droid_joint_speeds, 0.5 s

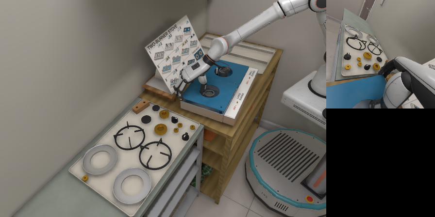R joints -49 28 99 41 20 -64, 465 570 97, 4 8 -100, 37 92 9, 91, tips 22 10 177, 34 121 178, 8 123 178, -14 61 80, -31 59 72. Torso joints 494. Base. Camera -246 1172 942, 61 -36 -71, -58 -81 -8

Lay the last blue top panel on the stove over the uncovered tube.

[0.00, 0.03, 0.01, 0.09, -0.03, -0.08, 0.44, -0.004, 0.001, 0.000, 0.000, 0.000, 0.000, 0.002, 0.000, -0.001, 0.000, 0.000, 0.000, 0.000, 0.000, 0.000, 0.000, 0.000, 0.000, 0.000]
